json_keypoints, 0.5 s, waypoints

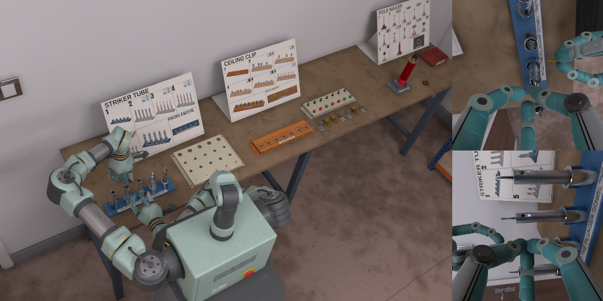R 470 63 108, 99 -1 -12, -10 50 -86, 0, tips 0 -9 146, 6 3 147, -8 4 146. L 532 96 159, 0 0 -100, -93 -37 0, 10, tips 0 13 146, 11 -6 146, -11 -6 147. Base. Camera -476 455 1687, 48 -40 -78, -52 -85 11
{"right": {"points": [350.6, 63.8, 122.7, 470.7, 58.1, 116.5, 468.6, 68.3, 99.1], "thumb": [0.0, -8.7, 146.2], "index": [6.0, 3.3, 146.8], "middle": [-7.9, 4.0, 146.3]}, "left": {"points": [532.5, 96.4, 278.7, 518.7, 90.7, 158.7, 546.1, 101.7, 158.7], "thumb": [0.0, 12.8, 146.3], "index": [11.1, -6.5, 146.4], "middle": [-10.9, -6.4, 146.5]}, "base": [0.0, 0.0, 0.000]}

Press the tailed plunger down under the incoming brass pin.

{"right": {"points": [358.8, 85.2, 110.1, 478.8, 80.8, 118.4, 478.7, 90.8, 101.1], "thumb": [0.0, -4.7, 144.2], "index": [1.8, 1.2, 144.6], "middle": [-3.3, 1.1, 143.5]}, "left": {"points": [532.3, 96.4, 266.7, 517.9, 90.3, 146.7, 546.8, 102.1, 146.7], "thumb": [0.0, 13.0, 147.1], "index": [11.3, -6.7, 146.6], "middle": [-11.1, -6.6, 146.7]}, "base": [0.2, 0.3, -0.001]}
